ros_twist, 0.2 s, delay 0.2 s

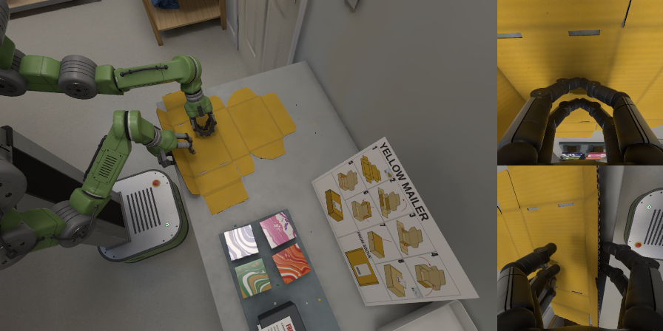R 379 -51 60, 34 1 -94, -94 -2 -34, 66, tips 18 -41 147, 18 41 147, -18 38 147, -18 -41 147. L 491 27 23, 2 -34 -94, 100 3 2, 0, tips 18 4 146, 18 -5 145, -18 -4 145, -18 5 146. Base. Camera 447 -482 885, 16 34 -93, 93 -36 3

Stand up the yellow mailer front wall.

right_twist: {linear: {x: -0.026, y: 0.003, z: -0.033}, angular: {x: -0.02, y: 0.04, z: 0.00}}
right_gripper: {position: 0.047}
right_thumb: {thumb_x: 0.000, thumb_y: 0.055, thumb_z: 0.000}
right_index: {index_x: 0.000, index_y: -0.053, index_z: -0.003}
right_middle: {middle_x: 0.000, middle_y: -0.063, middle_z: 0.000}
right_ring: {ring_x: 0.000, ring_y: 0.057, ring_z: 0.000}
left_twist: {linear: {x: 0.000, y: 0.000, z: 0.000}, angular: {x: 0.00, y: 0.00, z: 0.00}}
left_gripper: {position: 0.000}
left_thumb: {thumb_x: 0.000, thumb_y: 0.139, thumb_z: 0.071}
left_index: {index_x: 0.000, index_y: -0.147, index_z: 0.106}
left_middle: {middle_x: 0.000, middle_y: -0.148, middle_z: 0.108}
left_ring: {ring_x: 0.000, ring_y: 0.154, ring_z: 0.112}
cmd_vel: {linear: {x: 0.000, y: 0.000}, angular: {z: 0.00}}
